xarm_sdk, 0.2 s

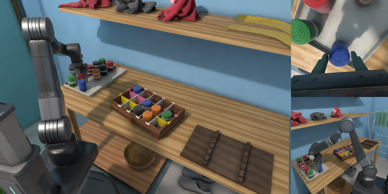R 530 137 78, 0 0 -100, 34 -94 0, 59. Base. Camera -441 -540 768, 78 19 -60, 24 -97 1
arm.set_servo_cartesian([529.5, 137.5, 78.2, 179.9, 0.1, 20.0])
arm.set_gripper_position(458)
base.move(0.0, 0.0, 0.0)

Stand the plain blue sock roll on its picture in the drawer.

arm.set_servo_cartesian([529.5, 137.4, 78.4, 179.9, 0.0, 20.0])
arm.set_gripper_position(275)
base.move(0.0, -0.1, 0.0)
